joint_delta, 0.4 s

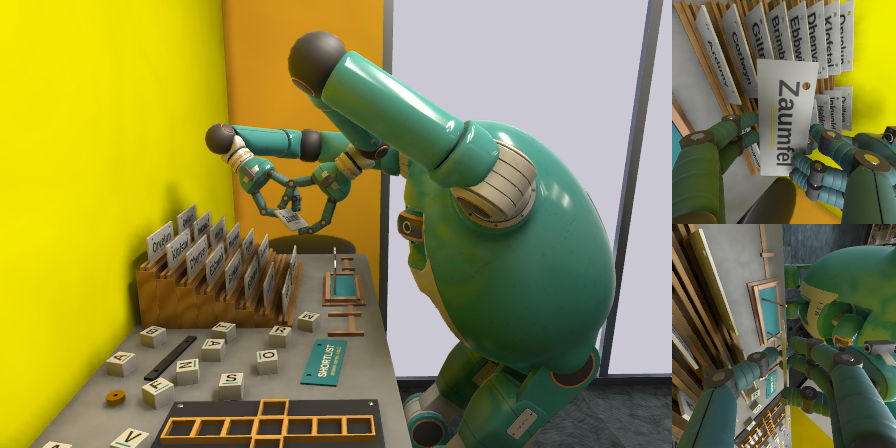R joints 106 60 -65 87 140 -106 -110, 413 -120 181, -68 29 -68, -70 3 71, 11, tips 0 -14 145, 12 14 147, -12 14 147. L joints 150 28 -92 128 -108 87 116, 400 -71 177, 73 -7 -68, 64 -29 71, 55, tips 0 37 145, 12 -35 147, -12 -35 147. Torso joints 386. Base. Camera 367 946 414, -5 -97 -24, -100 6 -1

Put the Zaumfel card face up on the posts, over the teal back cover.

R515496503469487472488501t500500500 L493491502515504507526499t500499500i500500499m500501500 B500500500
